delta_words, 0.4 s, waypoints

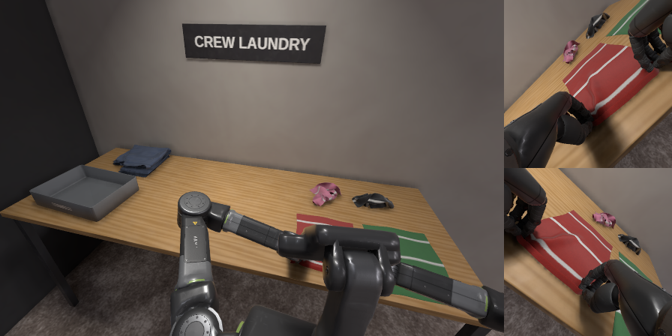R 359 718 511, 0 100 4, 15 -4 99, 0, tips 17 48 121, 27 54 125, 4 53 124, -12 49 122, -28 51 109. L 184 717 563, 2 100 4, -42 4 -91, 0, tips 14 -49 120, 20 -57 126, 4 -54 124, -13 -50 122, -28 -52 110. Base. Camera 733, 1 50 87, 100 -2 0

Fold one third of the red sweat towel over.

R right 3 up 12 away 10 tipnear 2t503523487i493483492m501493496r500500500l501499500 L right 3 up 12 away 11 tipnear 2 tipleft 1t505478488i500521491m501508496r500500500l500500500 B500500500
